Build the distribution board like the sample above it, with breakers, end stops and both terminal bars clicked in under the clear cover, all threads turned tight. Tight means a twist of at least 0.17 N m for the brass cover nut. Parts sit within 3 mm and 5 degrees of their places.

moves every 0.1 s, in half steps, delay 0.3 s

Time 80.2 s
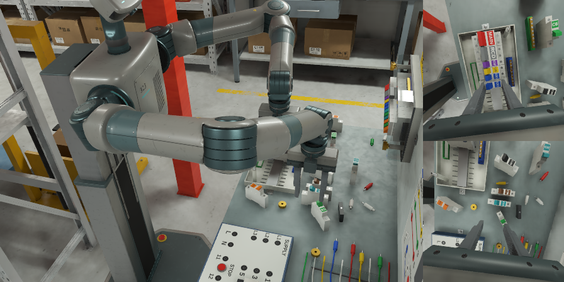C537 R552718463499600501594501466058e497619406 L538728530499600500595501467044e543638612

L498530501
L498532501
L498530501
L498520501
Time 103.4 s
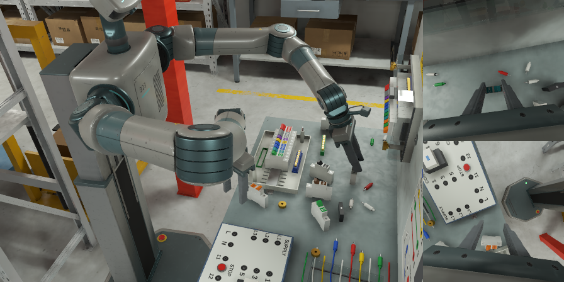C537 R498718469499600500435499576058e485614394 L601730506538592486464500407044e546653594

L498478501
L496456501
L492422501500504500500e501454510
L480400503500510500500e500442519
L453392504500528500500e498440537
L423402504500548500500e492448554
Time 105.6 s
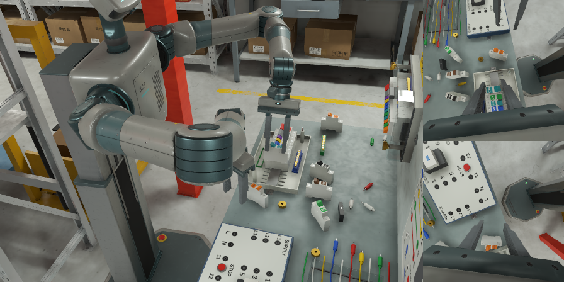C537 R498718469499600500435499576058e485614394 L532718514486591462405499533044e538649624

L498504501499500498500
hold
hold
hold
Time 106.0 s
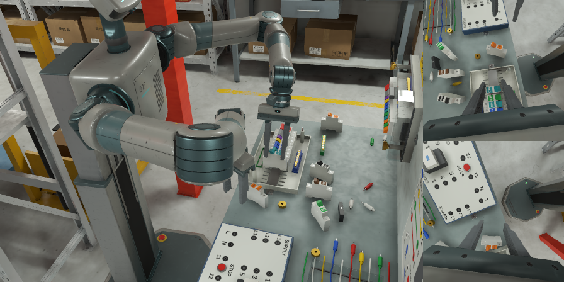C537 R498718469499600500435499576058e485614394 L532722515486591462406499533044e538652625

L501510504
L503522509499500498500
L503530509
L502530506
L500528500e501514496
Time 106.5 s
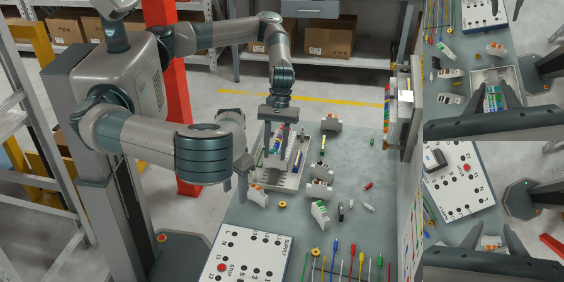C537 R498718469499600500435499576058e485614394 L532723515486591462406500533044e537653625

L497528499e502512493
L496524495
L496530495
hold
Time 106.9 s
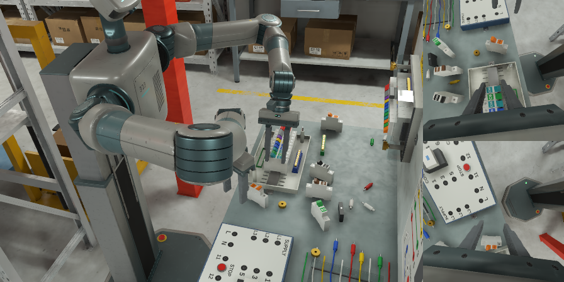C537 R498718469499600500435499576058e485614394 L533728516487591462406500533044e537655626

hold
L497518497
L497508499
L497502499
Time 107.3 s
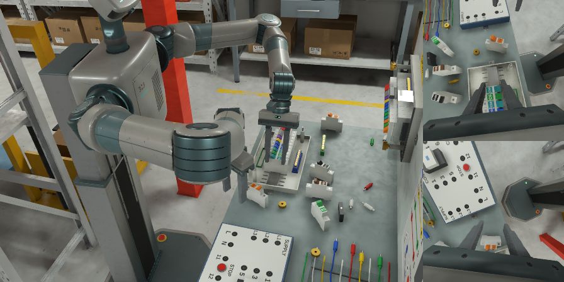C537 R498718469499600500435500576058e485614394 L533729516487591462406501533044e537655625

L497498499
hold
L497496499
hold
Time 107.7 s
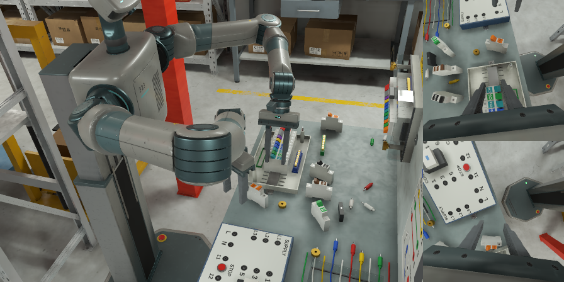C537 R498718469499600500435499576058e485614393 L533729516487591462406501533044e537655626

hold
R508500512500498500500 L497498499500500500514
R522500526500496500500
R542502547500492500500e545500548
R558504562500490500500e555500563 L498496501
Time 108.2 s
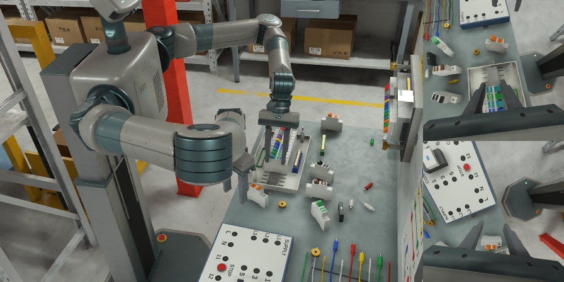C537 R498718469499600500435499576058e485614394 L533729516487591462406501533046e537655626

R569506573500490500500 L499480503
R569510575501490497500 L499460504
R556514561501492497500 L508432512502500499500
R536516542501494497500 L521418522504500499500e498444513
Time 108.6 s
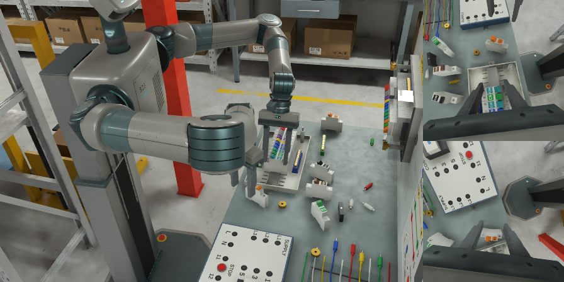C537 R507719478499600500431499573058e494614404 L533728516487591462406501533058e537655626

R518512521 L548434545509502497500
L572462570515502495500
L590486587517502494500
L598496595518504491500
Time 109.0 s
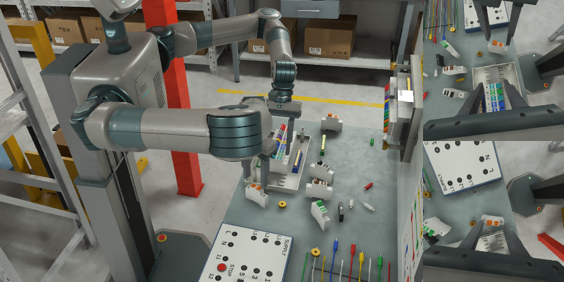C537 R515721487499600500428499570058e500616412 L537717520488592463406501533058e536647628

R497500499 L598500597518504491500
L598500597521504493500
L598500595521504493500e494482508
L599500594521504493500e499484503
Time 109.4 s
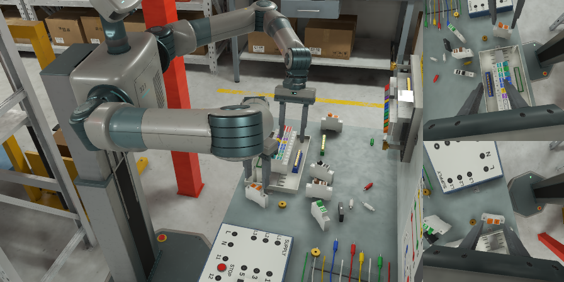C537 R516722487500600500428500570058e500617412 L553715535491596473406501535058e534644634

L599500594520504491500e501484497
L600500596520502491500
L598500597520502491500
L595500593519504493500
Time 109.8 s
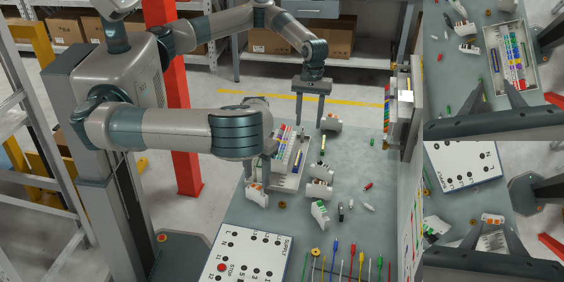C537 R516722487500600500428500570058e500617412 L570715551494599484407500537058e532641636

L589506587519504493500
L578514576517502494500
L555526553513502493500
L528534526
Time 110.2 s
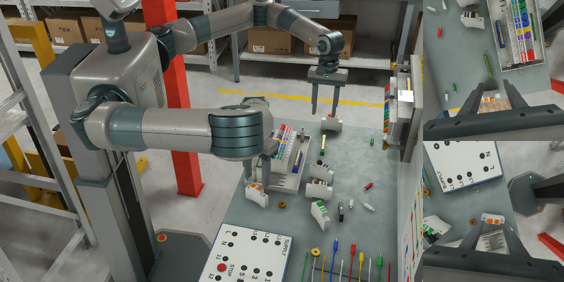C537 R516722487500600500428500570058e500617412 L587716567497600494408500539058e533640635

L509528507
hold
hold
hold
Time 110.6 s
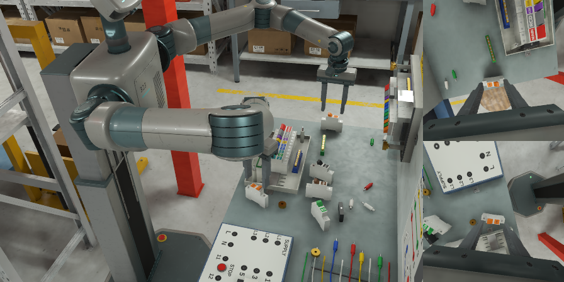C537 R516722487500600500428500570058e500617412 L594721574499600500408500540058e534642634

hold
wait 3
R497500497 L497496497
hold
hold
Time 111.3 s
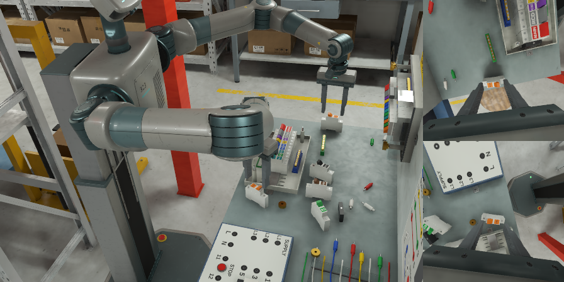C537 R516722487500600500428500570058e500617412 L594722574500600500408500540058e534642634

R497498499
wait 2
R499516498
R501534496
R499548496
R499548498e512534504
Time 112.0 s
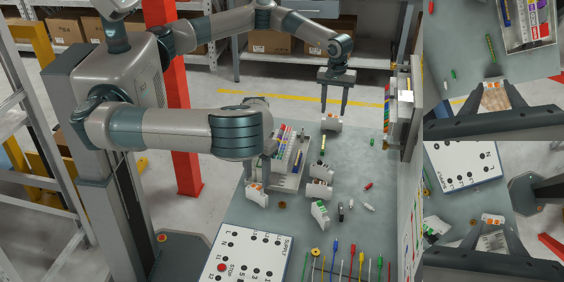C537 R516722487500600500428500570058e500617412 L594722574500600500408500540058e534642634

R497534499e508522506
hold
hold
hold
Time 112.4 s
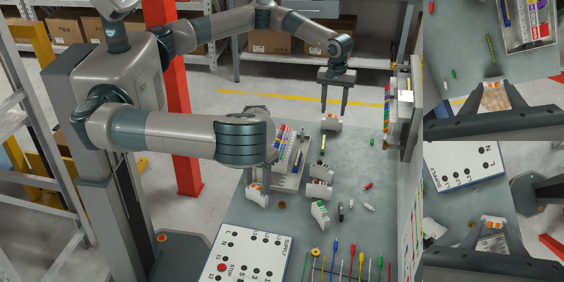C537 R516730486499600500428499570058e502622413 L594722574500600500408500540058e534642634

hold
R497498499500500500473
hold
hold
hold
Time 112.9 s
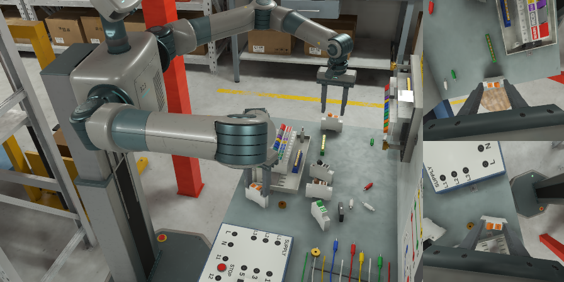C537 R516731486500600500428500570058e502623413 L594722574500600500408500540058e534642634

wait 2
R497480499
R499456498
R500420500500506500500
R501396504500516500500
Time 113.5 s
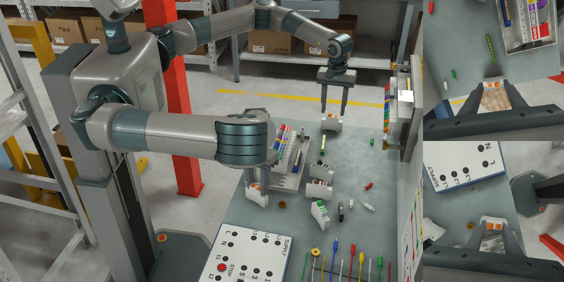C537 R516730486499600500428500570044e502622413 L594722574500600500408500540058e534642634

R506390511500544500500e479424506
R511404519501572502500e486432515
R516434528499592503500e500448530
R518466532499604503500e509468537
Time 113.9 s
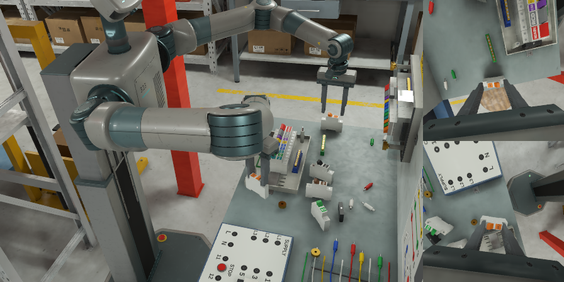C537 R517715487500600500436500576044e499612412 L594722574500600500408500540058e534642634

R518486534500608500500e514480540
R518496532500610500500e515482543
R518496532499610498500e515482543
R518498532500610500500e514482546
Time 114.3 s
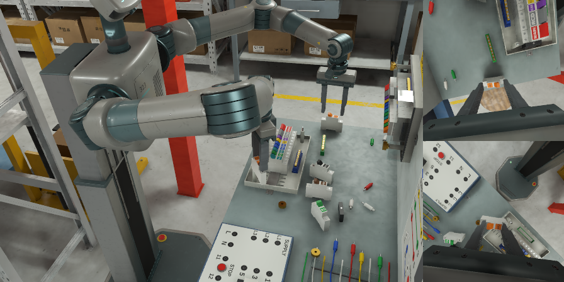C537 R520707492499600500487500599044e499605418 L594722574500600500408500540058e534642634

R518498532500610500500e514486544
R520498531500610500500e512484547
R518498532500610500500e511482549
R520498531500610500500e510480552
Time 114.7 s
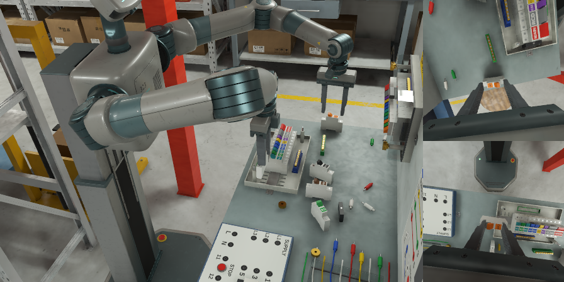C537 R523707498499600500550500587044e502601425 L594722574500600500408500540058e534642634

R518498532500610500500
R518500532500610500500
R518514534500608500500
R518530534500602500500e517498564
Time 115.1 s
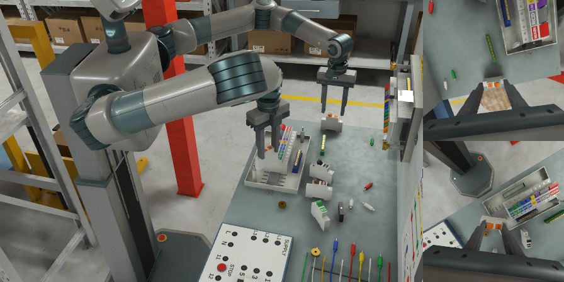C537 R527707504499600500592501539044e503597434 L594722574500600500408500540058e534642634

R515556531499582498500e524516566
R511574526499558498500e529534558
R506574517499532498500e528542543
R501560508
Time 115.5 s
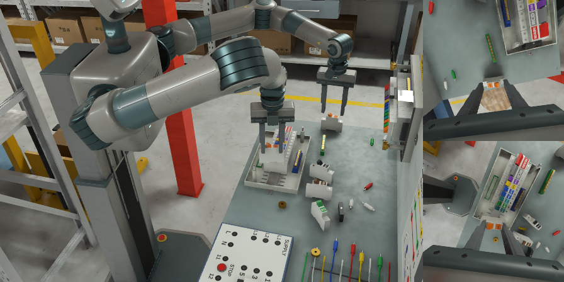C537 R530712510499600500598501481044e505596444 L594722574500600500408500540058e534642634

R499536503
hold
hold
hold
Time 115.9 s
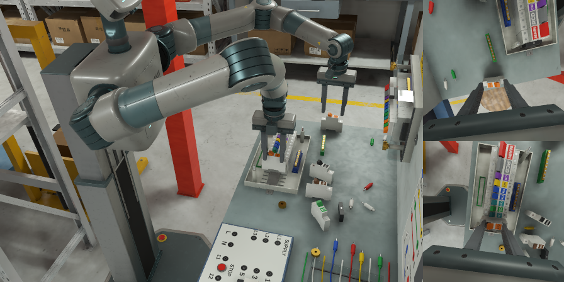C537 R532723512499600500595501468044e509601450 L594722574500600500408500540058e534642634

hold
R501510502500502500500
R504520505
R502528506
R499528504501500497500
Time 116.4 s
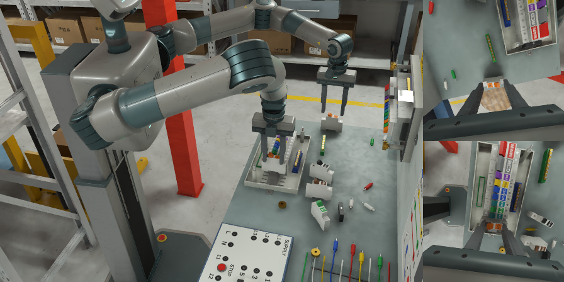C537 R532724512500600500595500468044e510602450 L594722574500600500408500540058e534642634

R498528501
R497526499
R496526499
R496530499
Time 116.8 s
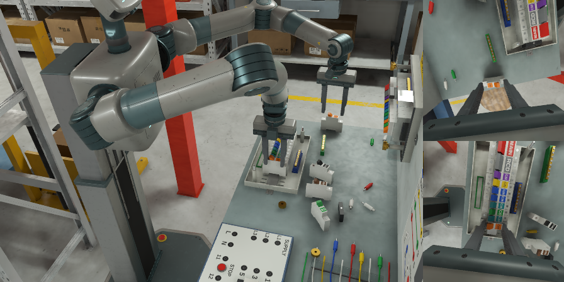C537 R532729513500600500594500467044e511605452 L594722574500600500408500540058e534642634

hold
hold
R497520499
R496508499
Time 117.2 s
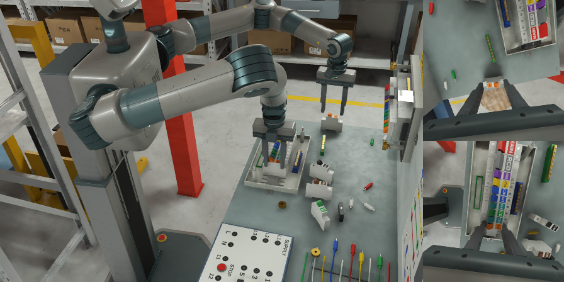C537 R532730513501600500594499467044e511606453 L593721574500600500408500540058e534642633

R496502499
R496498499
R496496499
hold
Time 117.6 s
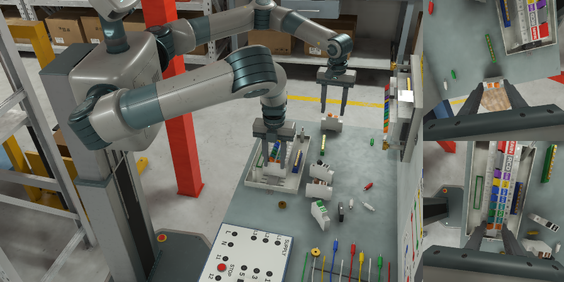C537 R532730513501600500594499467044e511606452 L594722574500600500408500540058e534642633

hold
hold
hold
R497496499501500502514
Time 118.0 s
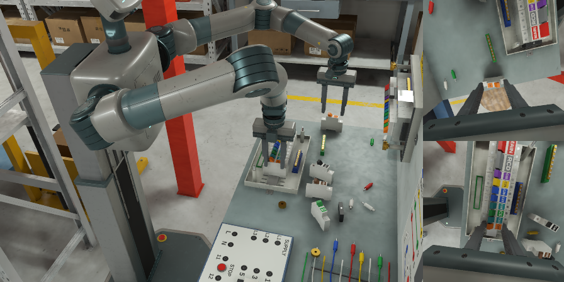C537 R532730513501600500594499467044e511606452 L594722574500600500408500540058e534642634

hold
hold
hold
R497490499
R497472499
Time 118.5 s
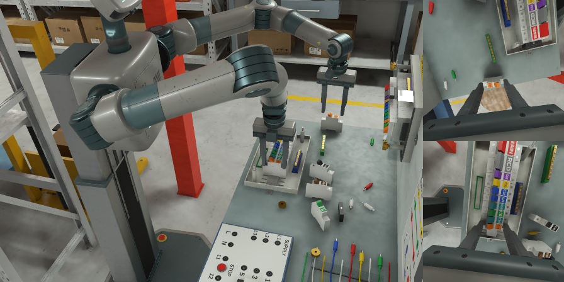C537 R532729513500600500594500467058e511606452 L594722574500600500408500540058e534642634

R502448489499506498500e485466488
R511424471499514498500e476454468
R524426443500528500500e473458448
R537448414501542502500
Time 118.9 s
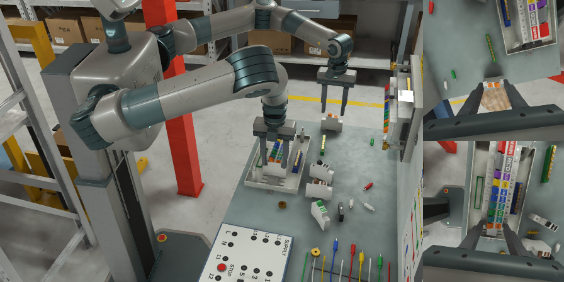C537 R532727513500600500594500467058e510603451 L594722574500600500408500540058e534642634

R549474393501554502500e480506414
R554492383501560502500e483528406
R557498380500560500500e485544399
R555498380500560500500e485550405
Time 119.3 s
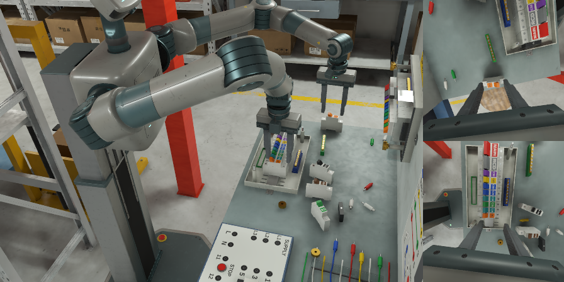C537 R537716503500600500587500451058e505597440 L594721574500600500408500540058e534642634

R555498380498560501500e482554409
R555502381498560501500e481554418
R553506386498558501500e483546434
R549512393499554498500e488542449
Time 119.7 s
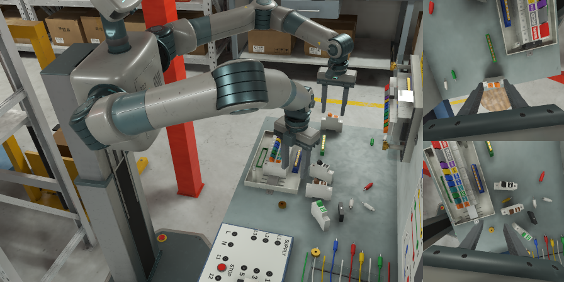C537 R547716483499600501564501424058e502604423 L594722574500600500408500540058e534642634

R536524417499542498500e493552458
R522532448499526498500e501554472
R506532476e506544487 L497498499
R502520493
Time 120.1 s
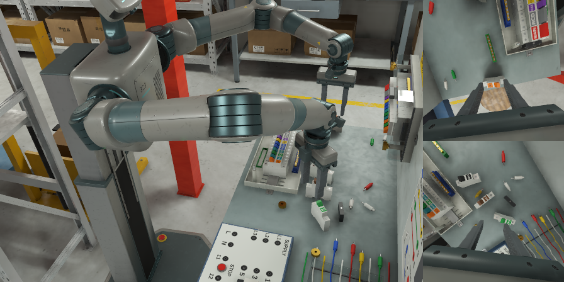C537 R556717465499600501536501407058e499612413 L594722574500600500408500540058e534642634

hold
hold
hold
hold
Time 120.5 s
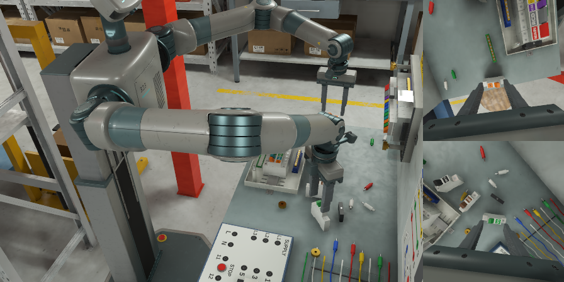C537 R558722460499600501528501404058e499617410 L594722574500600500408500540058e534642634

R499514498
R499532498
R499546498
R497546499
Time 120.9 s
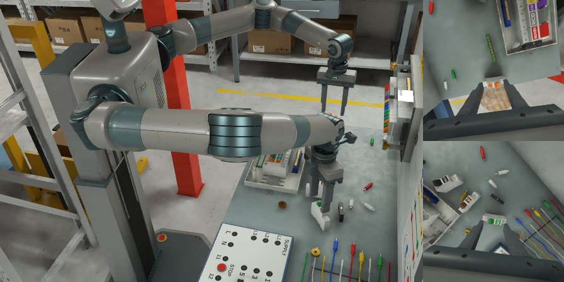C537 R559723460500600501528501404058e500617411 L594722574500600500408500540058e534642634

R497532499
R496516499500500500500
hold
hold
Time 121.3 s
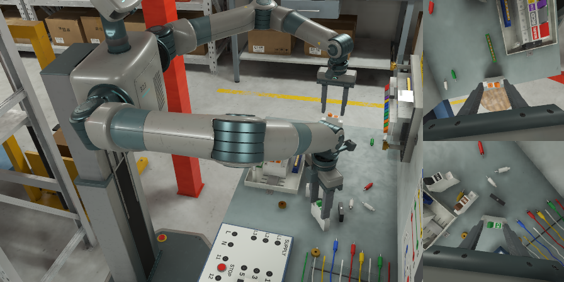C537 R559730460499600500528501404058e501622411 L594722574500600500408500540058e534642634

R497498499500500500473
hold
hold
hold
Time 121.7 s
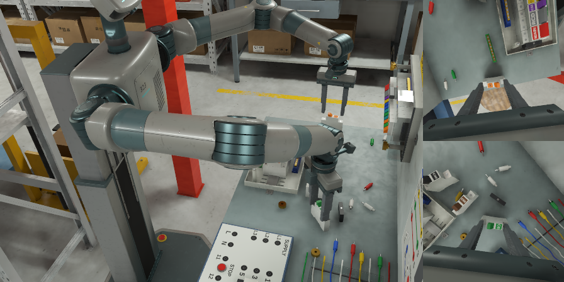C537 R559731460499600500528501404044e501622411 L594722574500600500408500540058e534642634

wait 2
R499480498
R497458499
R495424504500498500500
R488400513500492500500
R474392535500478500500
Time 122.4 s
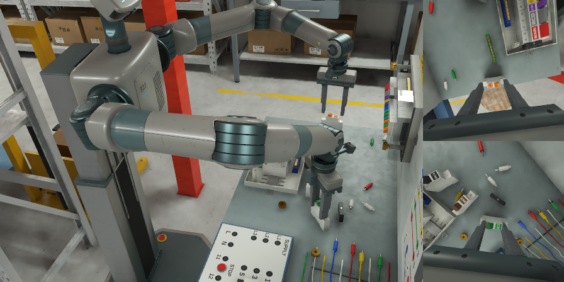C537 R559730460499600500528501404044e501621411 L594722574500600500408500540058e534642634

R459404557500464500500e491442516
R444432582500450500500
R435458598500442500500
R428480607500436500500
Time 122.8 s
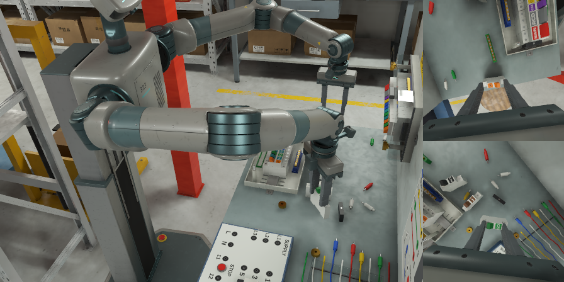C537 R557714464500600500535501406044e498611411 L594722574500600500408500540058e534642634

R426492609501434502500
R425498612503434501500
R426504609503436501500e530502561
R431518603502440499500
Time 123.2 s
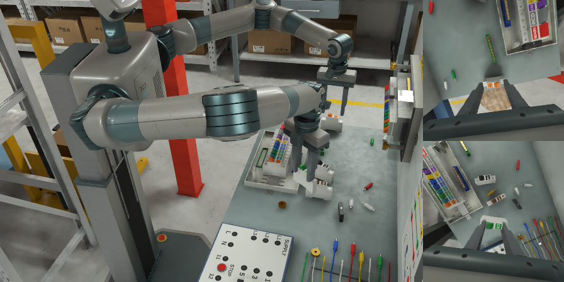C537 R546707480500600500564500424044e500606418 L594722574500600500408500540058e534642634

R438538594500446500500
R454558574500458500500
R470572553503472501500
R485570531
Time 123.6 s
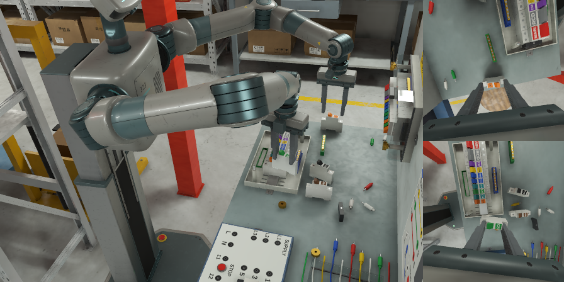C537 R535709498500600500588500452044e505606428 L594722574500600500408500540058e534642634

R493556515
R498534505
hold
hold
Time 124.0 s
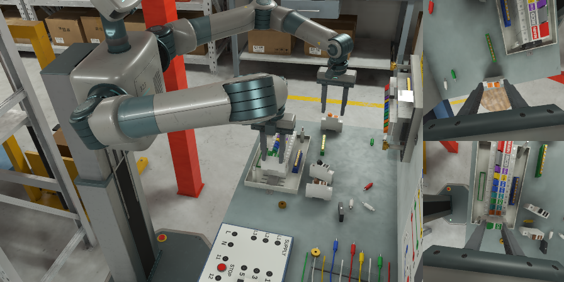C537 R530721507499600500594501467044e510615435 L594722574500600500408500540058e534642633

hold
hold
R500510500499500498500 L498516501
R501520504499500496500 L499532503
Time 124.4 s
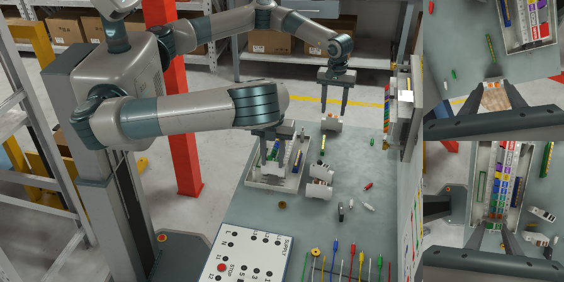C537 R530724508499600501594501467044e511616435 L594722574500600500408500540058e534642634

R501528504e509514518 L497548503
R501528504 L497548503
R498526501 L496534501
R497526499 L497516499500500500473
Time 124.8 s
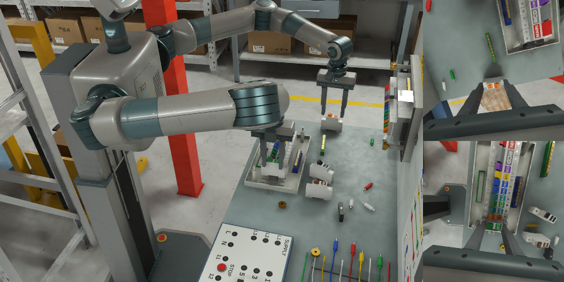C537 R531727508500600500594500467044e511617437 L594726574500600500408500540058e534644633

R497524499
R497528499
R497530499
R497528499
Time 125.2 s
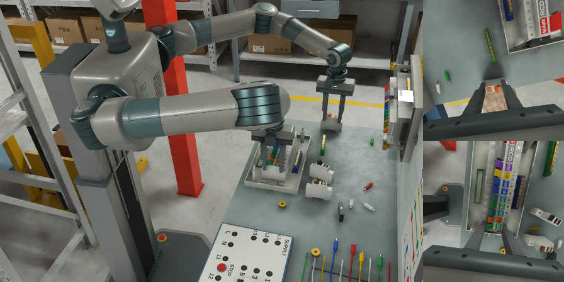C537 R531730509500600500594500467044e512619438 L594731574500600500408500540044e534647633

R497518499
R497506499
R497500499
R497496499
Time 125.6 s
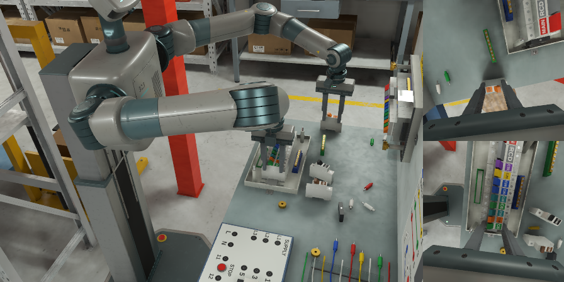C537 R531730509500600500594500467044e512619438 L594731574500600500408500540044e534647633

R497494499
hold
hold
R497494499500500500514 L496478499
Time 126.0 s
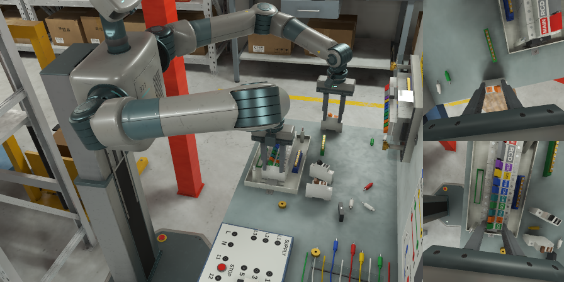C537 R531730509500600500594500467044e512619438 L594731574500600500408500540044e534647633

L496452499e503474497
L494414496
R495496498 L488388490
R497480497 L473378471
R498458494499502498500 L455386450500498500500
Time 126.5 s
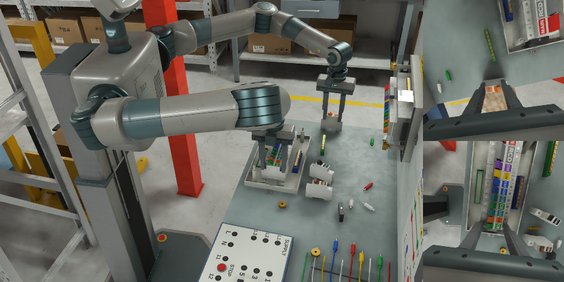C537 R531729509500600500594500467058e512619438 L594727575500600500408500540044e534643634

R509434478499514498500 L433416426
R522422454500530500500 L416448409501496502500
R538436423500550500500e468462439 L404476398e516480462
R550462397503568501503e466478429 L403488395501496502500
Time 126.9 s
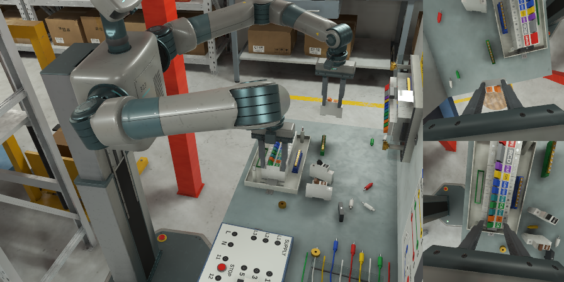C537 R531725508501600499594499466058e511615436 L590708569500600500408500540044e533634634

R557486382501578502500 L400494393
R562496378500582500500 L400498393
R562500378500582500500 L400498393498498501500
R561498378500582500500 L401498395498496501500
